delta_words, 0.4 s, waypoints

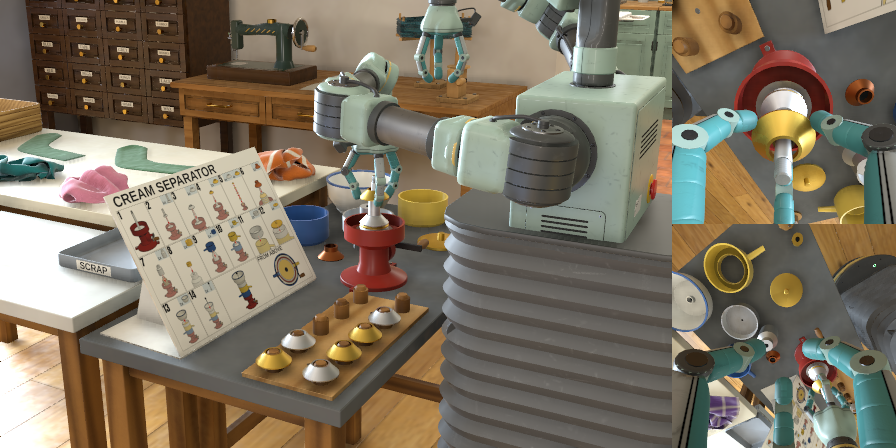R 225 293 1904, 0 100 0, -1 0 -100, 39, tips 0 -28 146, 24 14 146, -24 14 146. L 76 500 1689, 0 100 0, -93 0 36, 55, tips 0 35 146, 31 -18 146, -31 -18 146. Base. Camera 675, 0 32 95, 100 0 0

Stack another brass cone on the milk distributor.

R right 0 open 1t500500500i501500500m500500500 L down 36 ccw 1 close 15t500499500i498502499m503501499 B500500500
